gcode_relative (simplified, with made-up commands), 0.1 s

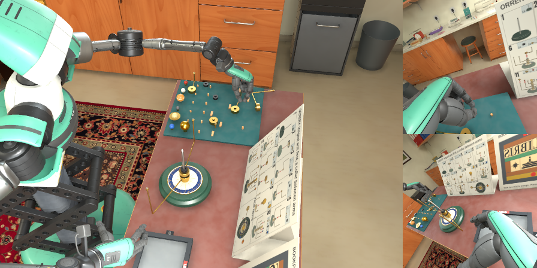R 296 -336 923, -9 88 -48, 96 -5 -27, 96, tips 15 -12 123, 21 106 124, 4 106 125, -13 107 122, -28 104 102. L 694 172 886, 0 -25 -97, -100 1 -1, 0, tips 15 -39 125, 17 -54 126, 6 -43 74, -10 -40 66, -21 -39 60. Base. Camera 493 -870 1869, 3 67 -74, 100 -7 -2

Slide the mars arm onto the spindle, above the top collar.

T2 G91 G1 X4.3 Y5.4 Z-2.0 A0.0 B0.0 C0.8 S5.6
T2 M100 (thumb) 0.0 7.9 0.1
T2 M100 (index) -0.7 -8.1 0.1
